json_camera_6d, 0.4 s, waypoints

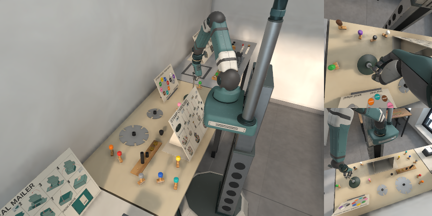R 247 -244 1834, -23 29 93, 30 93 -22, 8, tips 13 36 124, 24 58 125, 6 59 124. Base. Camera 1139, 1 -79 -61
{"arm": {"position": [0.247, -0.244, 1.834], "rotation": [0.926, -0.224, 0.304, 0.297, 0.929, -0.219], "gripper": 0.008, "thumb": [0.013, 0.036, 0.124], "index": [0.024, 0.058, 0.125], "middle": [0.006, 0.059, 0.124]}, "base": [0.000, 0.000, 0.000]}

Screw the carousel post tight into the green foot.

{"arm": {"position": [0.248, -0.243, 1.833], "rotation": [0.924, -0.228, 0.308, 0.301, 0.929, -0.217], "gripper": 0.023, "thumb": [0.016, 0.027, 0.124], "index": [0.024, 0.066, 0.126], "middle": [0.007, 0.065, 0.125]}, "base": [0.000, 0.000, 0.000]}
